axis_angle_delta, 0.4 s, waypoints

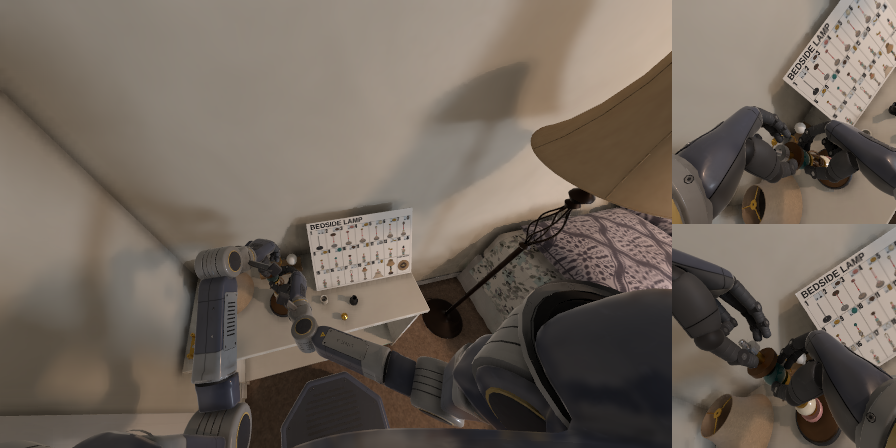R 475 95 224, 58 70 -42, 77 -64 0, 27, tips 14 25 124, 24 67 125, 6 66 125, -10 42 59, -22 41 54. L 483 98 291, 1 0 -100, -90 43 -1, 35, tips 15 -22 124, 23 -72 126, 6 -72 125, -10 -40 66, -21 -39 59. Base. Camera 106 -18 902, 62 -15 -77, -23 -97 0

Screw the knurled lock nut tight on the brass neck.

right position: 0.2 0.1 -0.1; rotation: -0.46 0.06 -0.88 0.2; gripper: 1.4; thumb: 0.2 0.7 -0.2; index: 0.0 -0.3 0.0; middle: 0.0 -0.1 -0.1; ring: 0.0 0.0 0.0; little: 0.1 -0.1 0.0
left position: 0.0 0.0 0.0; rotation: -0.04 0.63 -0.78 0.1; gripper: 2.7; thumb: 0.0 -0.4 0.0; index: 0.0 0.6 0.0; middle: 0.0 0.5 0.0; ring: 0.0 0.0 -0.1; little: 0.0 0.0 0.0
base: 0.0 0.0 0.0
